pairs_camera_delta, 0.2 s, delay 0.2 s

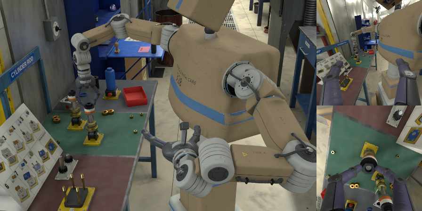R -340 -13 1782, 4 89 46, -97 13 -18, 31, tips 0 -26 145, 0 22 145. L 37 71 1013, -18 -38 91, 98 -6 17, 126, tips 0 75 146, 0 -74 147. Base. Camera 1013, -3 -89 -46

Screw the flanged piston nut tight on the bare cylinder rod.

R: position x=+0 y=+0 z=+0 rotation rx=-1.0 ry=-22.4 rz=-11.5 grip=-22 thumb thumb_x=+0 thumb_y=+23 thumb_z=-9 index index_x=+0 index_y=-32 index_z=-15 | L: position x=+0 y=+0 z=+0 rotation rx=-0.1 ry=+0.0 rz=+0.0 | base forward=+0 left=+0 turn_left=+0.0
